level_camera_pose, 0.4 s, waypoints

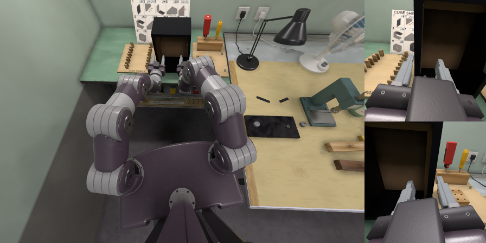R 25 589 699, 5 -2 100, 97 -25 -6, 48. L -146 592 699, 4 -2 100, 99 12 -3, 48. Base. Camera 1548, 0 91 41, 100 0 0
R506647425505498600597475494048 L464648425504498600599512497048 B500500500

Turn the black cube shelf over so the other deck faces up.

R511652424505499600600500495048 L477634425504498600572569498048
